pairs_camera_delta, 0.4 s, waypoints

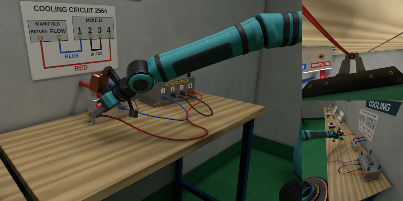R -194 46 864, -71 55 44, -34 27 -90, 17. Camera 383, -2 -96 -29

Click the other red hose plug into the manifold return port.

position x=+35 y=-9 z=+87 rotation rx=+0.6 ry=+19.5 rz=+5.4 grip=-17
